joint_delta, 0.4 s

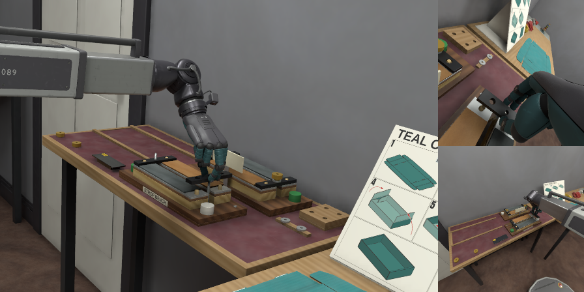R joints -15 85 143 -37 -86 92, 694 63 95, 0 0 -100, 28 -96 0, 19, tips 16 29 122, 24 63 123, 7 63 123, -7 29 64, -17 31 57. Torso joints 665. Base. Camera 200 -1090 527, 39 88 -28, 92 -38 9

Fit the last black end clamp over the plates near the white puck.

R498494503500504505485t503522492i498489497m499490496r500500499l500500501 B500500500
